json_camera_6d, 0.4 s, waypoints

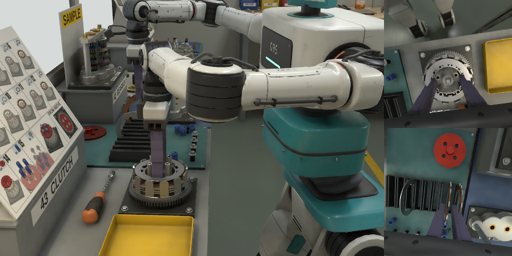R -156 -99 1393, 1 91 40, 5 -40 91, 17. L -75 88 1050, 0 93 37, -5 37 -93, 58. Base. Camera 549, 0 -93 -37
{"right": {"position": [-0.156, -0.099, 1.393], "rotation": [-0.999, -0.015, 0.050, 0.052, -0.405, 0.913], "gripper": 0.017}, "left": {"position": [-0.075, 0.088, 1.050], "rotation": [0.999, 0.021, -0.042, -0.047, 0.373, -0.927], "gripper": 0.058}, "base": [0.000, 0.000, 0.000]}

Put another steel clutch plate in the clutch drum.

{"right": {"position": [-0.157, -0.098, 1.392], "rotation": [-0.999, -0.015, 0.050, 0.052, -0.404, 0.913], "gripper": 0.005}, "left": {"position": [-0.075, 0.088, 1.050], "rotation": [0.999, 0.025, -0.041, -0.047, 0.368, -0.929], "gripper": 0.051}, "base": [0.000, 0.000, 0.000]}
